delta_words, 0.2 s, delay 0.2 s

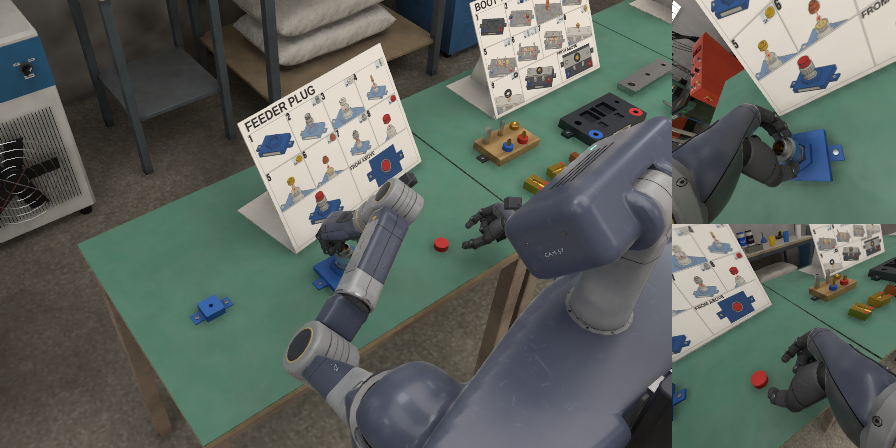R 276 999 965, -69 71 17, 23 0 97, 27, tips 16 18 124, 15 76 125, 6 43 75, -10 40 66, -21 39 59. L 16 994 909, 0 100 1, 85 1 -52, 36, tips 16 -20 124, 24 -71 125, 6 -72 125, -10 -40 61, -22 -40 55. Base. Camera 1051, 0 71 71, 100 0 0

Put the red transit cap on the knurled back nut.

R right 0 open 1t500500500i500500500m500500500r500500499l500500500 L right 1 down 1 near 1 ccw 17 close 20t502471491i499514497m500513496r500500502l501501503 B500500500
